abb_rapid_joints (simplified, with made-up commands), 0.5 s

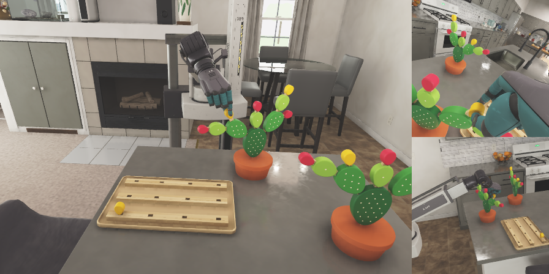R joints 12 111 89 29 -76 -16, 679 -20 238, 3 30 -95, 98 18 9, 0, tips 15 38 121, 16 64 123, 7 33 70, -8 29 64, -17 31 57. Torso joints 625. Base. Camera 1416 -187 507, -89 12 -43, 13 99 2
MoveAbsJ [12.4,111.0,88.5,29.2,-76.3,-15.9], v10, fine, tool0;
g_MoveTo 0.0;
Set_thumb [14.7,37.8,120.7];
Set_index [16.1,63.9,122.5];
Set_middle [6.9,32.8,70.1];
Set_ring [-7.6,28.6,64.2];
Set_little [-16.6,31.1,56.6];
Set_torso [625.0];
Set_base [0.0,0.0,0.0];

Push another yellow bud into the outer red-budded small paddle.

MoveAbsJ [12.0,110.1,84.6,29.4,-75.8,-15.8], v40, fine, tool0;
g_MoveTo 0.3;
Set_thumb [21.7,67.9,104.4];
Set_index [21.6,29.8,108.9];
Set_middle [6.9,33.0,70.1];
Set_ring [-7.8,28.6,62.6];
Set_little [-16.6,31.2,57.3];
Set_base [0.0,0.1,0.0];
